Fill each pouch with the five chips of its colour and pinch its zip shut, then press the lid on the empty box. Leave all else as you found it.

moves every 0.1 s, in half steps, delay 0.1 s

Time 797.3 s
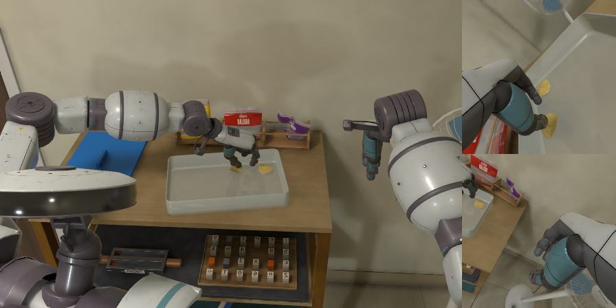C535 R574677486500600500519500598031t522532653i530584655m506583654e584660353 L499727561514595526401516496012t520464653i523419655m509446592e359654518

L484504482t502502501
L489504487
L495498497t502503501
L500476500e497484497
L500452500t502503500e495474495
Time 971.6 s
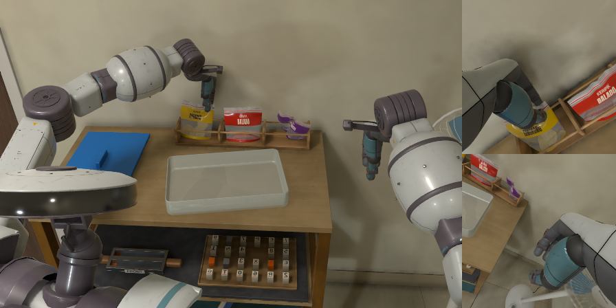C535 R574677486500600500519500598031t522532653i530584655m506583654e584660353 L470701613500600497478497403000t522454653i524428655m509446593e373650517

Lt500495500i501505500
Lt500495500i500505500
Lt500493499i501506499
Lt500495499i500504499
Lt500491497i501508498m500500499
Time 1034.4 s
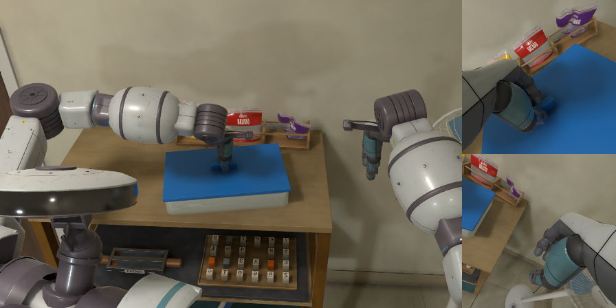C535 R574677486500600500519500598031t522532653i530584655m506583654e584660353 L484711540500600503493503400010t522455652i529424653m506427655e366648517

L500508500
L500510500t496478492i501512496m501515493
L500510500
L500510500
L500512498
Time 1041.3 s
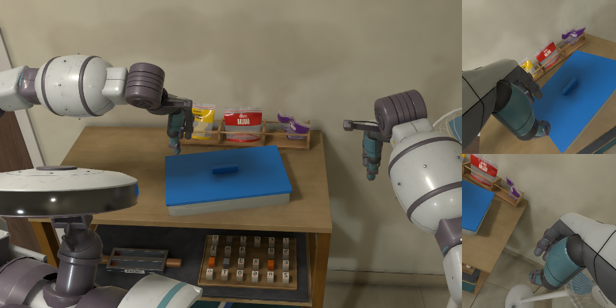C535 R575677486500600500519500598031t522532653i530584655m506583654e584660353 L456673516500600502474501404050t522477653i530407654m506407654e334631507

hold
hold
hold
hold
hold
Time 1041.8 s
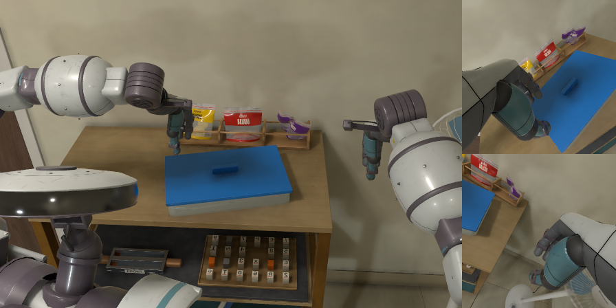C535 R575677486500600500519500598031t522532653i530584655m506583654e584660353 L456673516500600501474501404050t522477653i530407654m506407654e334631507

hold
hold
hold
hold
hold
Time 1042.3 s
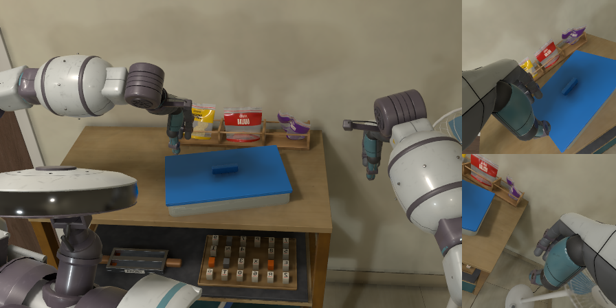C535 R574677486500600500519500598031t522532653i530584655m506583654e584660353 L456673516500600501474501404050t522477653i530407654m506407654e334631507

done
